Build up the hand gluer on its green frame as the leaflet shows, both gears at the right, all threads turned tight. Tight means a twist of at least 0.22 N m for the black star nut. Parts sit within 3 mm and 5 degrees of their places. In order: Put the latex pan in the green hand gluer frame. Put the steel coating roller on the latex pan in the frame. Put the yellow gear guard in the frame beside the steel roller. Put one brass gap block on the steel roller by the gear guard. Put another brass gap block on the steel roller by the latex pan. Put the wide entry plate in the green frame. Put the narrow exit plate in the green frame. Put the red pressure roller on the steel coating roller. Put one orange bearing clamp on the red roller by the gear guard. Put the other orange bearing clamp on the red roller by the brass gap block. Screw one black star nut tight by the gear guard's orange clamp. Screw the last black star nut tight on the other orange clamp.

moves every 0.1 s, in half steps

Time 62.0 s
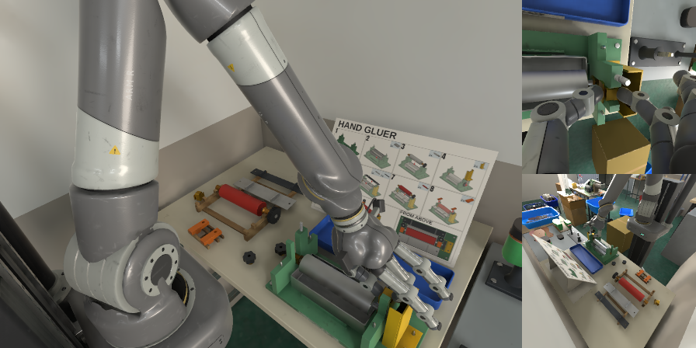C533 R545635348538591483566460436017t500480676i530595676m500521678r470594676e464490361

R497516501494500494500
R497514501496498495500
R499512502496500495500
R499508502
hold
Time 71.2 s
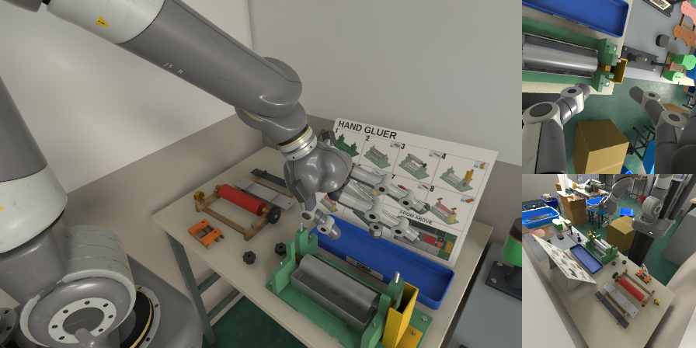C533 R528599356545588487574455450075t500451682i530612667m500550684r470612666e429482319

Rt500449496i500474515m500545497r500474515
Rt500469494m500528495
Rt500483495m500518496
Rt500491496m500509497
hold
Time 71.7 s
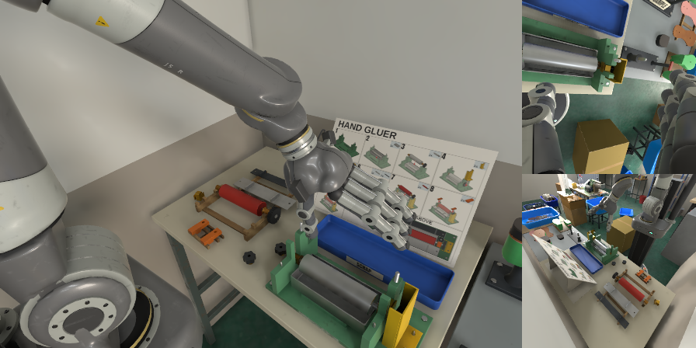C533 R528599356545588487574455450152t500409677i530591678m500589679r470591678e429482319

R498498503499498502500t500505499i500492500m500494499r500492500
R492492512498492503500t500511500i500487500m500489500r500488500
R486488526497486505500t500511500m500489500r500489500
R478492538496480507500t500509499i500490499m500489499r500490499
R470500554496472510500t500507499i500489499m500489499r500489499
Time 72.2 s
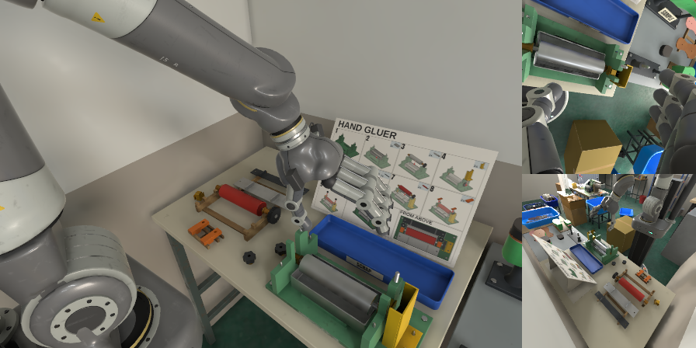C533 R524597363543590491582457462129t500421676i530575678m500574678r470575678e428482319

R460510570494462513500t500507500i500489500m500489500r500489500
R451516580495454516500t500507500i500488500m500488500r500488500
R448522585496450517500t500507499i500487500m500487500r500487500
R448524585499446516500t500508499i500488500m500488500r500488500
R449526584500444514500t500508500i500488500m500488500r500488500
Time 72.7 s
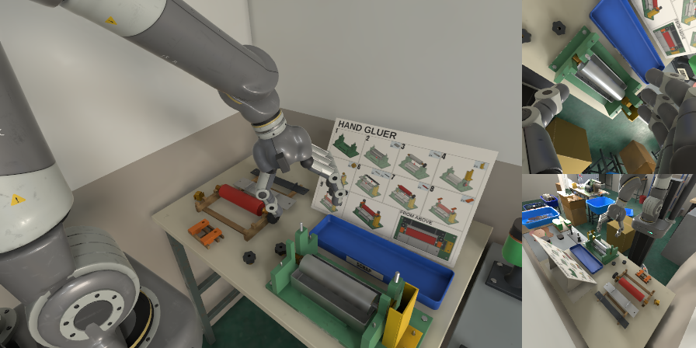C533 R510603385532595504595468505101t500432676i530557678m500556678r470556678e432482322

R446528582501442513500t500509500i500488500m500488500r500488500
R443528582501440510500t500510500i500488500m500488500r500488500
R443526582503440507500t500511500i500488500m500488500r500488500
R441528581504438505500t500511500i500488500m500488500r500488500
R438528579503438502500t500511500i500488500m500488500r500488500
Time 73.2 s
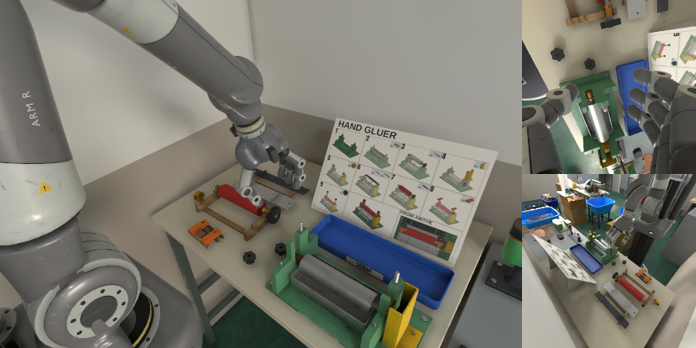C533 R494610408519597518578474557070t500445676i530539678m500538678r470539678e438483329

R436528578503438499500t500512500i500488500m500488500r500488500
R434528577503438495500t500512500i500495500m500495500r500495500
R433528576503438492500t500512500i500495500m500495500r500495500
R429528574499440490500t500512500i500496500m500497500r500497500
R428528572498440489500t500512500r500497500
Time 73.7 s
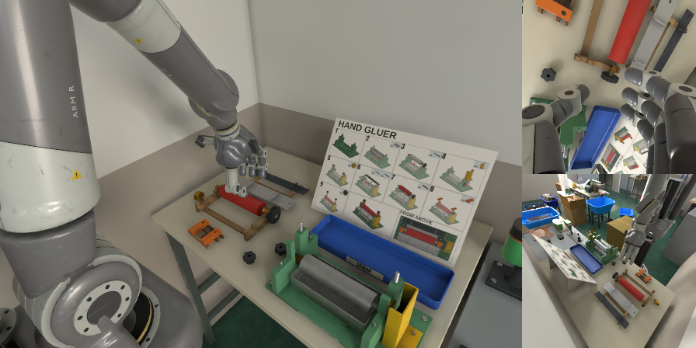C533 R477617427512596526538471588046t500460676i530529678m500529678r470529678e443485340

R426528571497438486500t500502500i500499500
R425528569495438485500t500509498i500494499m500494499r500494499
R425528566492440486500t500505500i500500501m500499500r500499500
R426530564492440486500t500509498i500496499m500497499r500497499
R426530564492440486500t500501500i500502500m500502500r500502500
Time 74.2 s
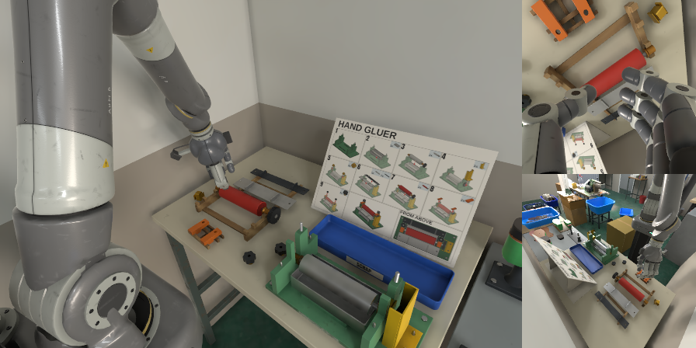C533 R454626448510596526473478594030t500471675i530525678m500525677r470525677e446491357

R425530561491440485500t500500501
R425530561491440485500t500499501r500502501
R425534561492440486500
R426538560492442486500
R427542558494444487500m500501501
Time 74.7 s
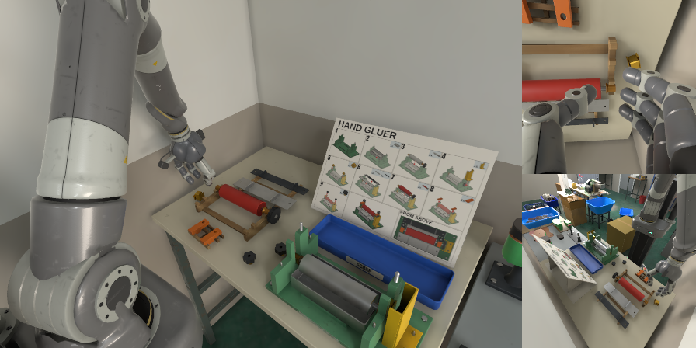C533 R434636465510597522424493564033t500470676i530527678m500527677r470527678e445501376

R436542552496450491500
R454540539497460493500
R471536527499470494500
R484530518501480498500
R492520509503488499500
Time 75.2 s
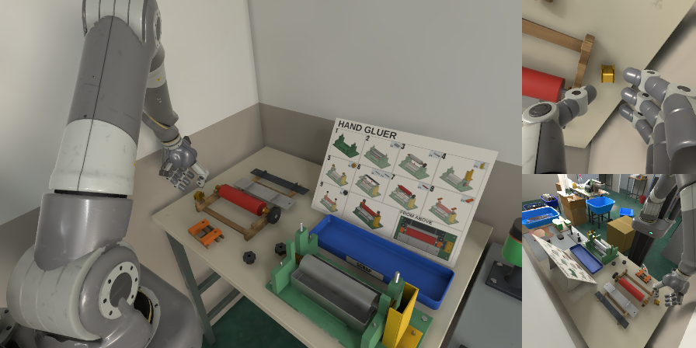C533 R424646473508597522408499538034t500470676i530527678m500528678r470527678e443512389

R498508503
hold
R500500500500500500500
R501500498
hold
hold
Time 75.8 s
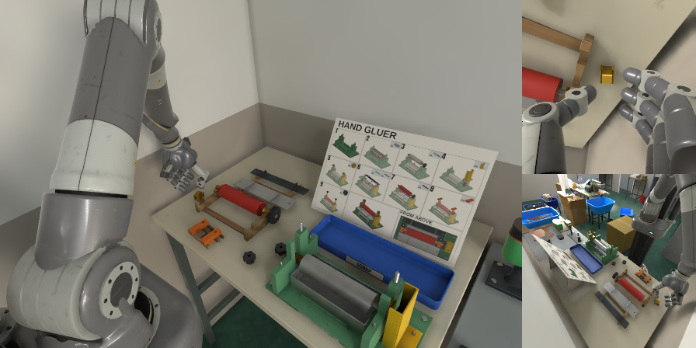C533 R424646473508597523407499537034t500470676i530527678m500528678r470527678e443512389

R500506500
R502516501
R503530502
R504540500
R503542502
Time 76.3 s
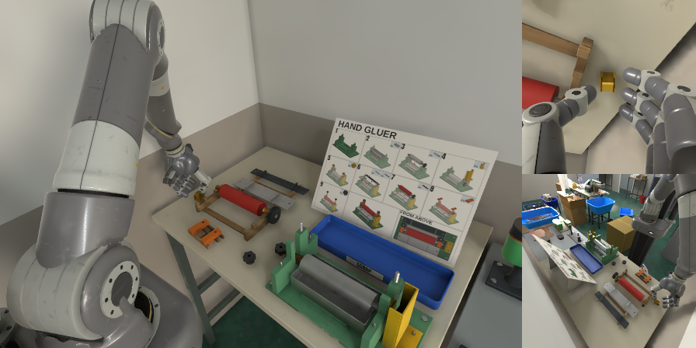C533 R425654474508597523407499537034t500470676i530527678m500528678r470527678e442516392

R502536504
R501528503
R502518501
hold
hold
R500500500
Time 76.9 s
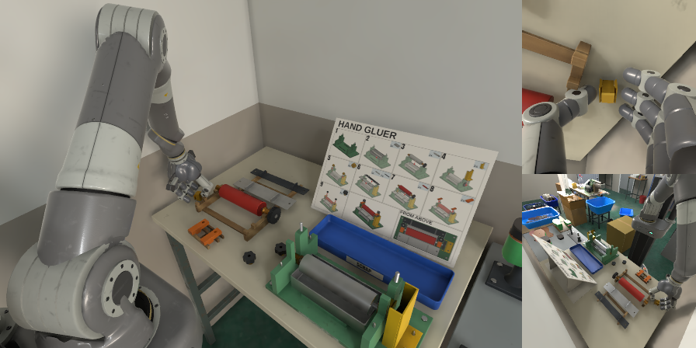C533 R425659474508597523407499537034t500470676i530527678m500528678r470527678e442519395

hold
Rt500504500i500497500m500495500r500495500
Rt500505500i500496500m500494500
Rm500494500r500494500
Rt500505500i500496500m500494500r500494500
Rt500499500i500496501
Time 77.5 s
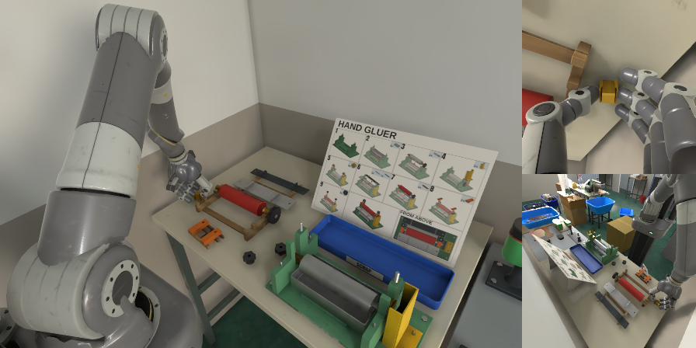C533 R425659474508597523407499537023t500475676i530522678m500521679r470520678e442519395

Rt500499500i500496501m500499500
Rt500503499i500500499m500497499r500499499
Rt500509497i500499498m500495498r500497498
Rt500511497i500498499m500494498r500496499
Ri500498499r500497499
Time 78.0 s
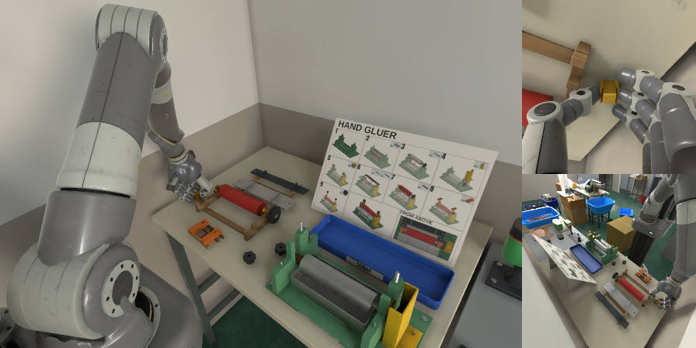C533 R425659474508597523407499537020t500478675i530519677m500521679r470516677e442519395

R500498500m500492498
R500490500i500498500m500490497r500498500
R501476498t500507498r500498500
R507456497502502501500t500507498i500498500m500488496
R515438491503504502500t500508498
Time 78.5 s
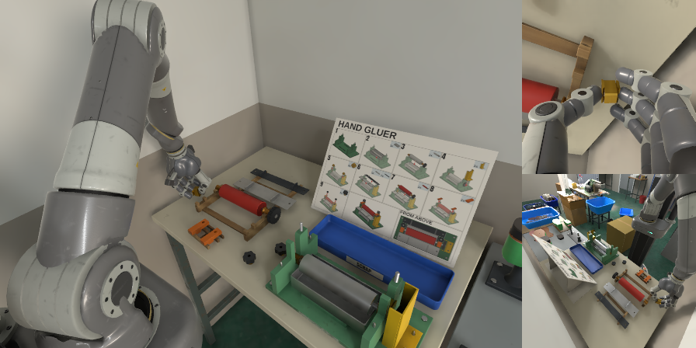C533 R426652474508597524408498538020t500479675i530517677m500522679r470513677e443516393

R536428478504506505500m500487496r500499500e533452448
R558426466504508505500e544446435
R574434455507508504500t500507498m500489497e542446427
R580446449507508504500t500506498m500490497e537450424
R584456442507510504500t500504498i500501500r500501500
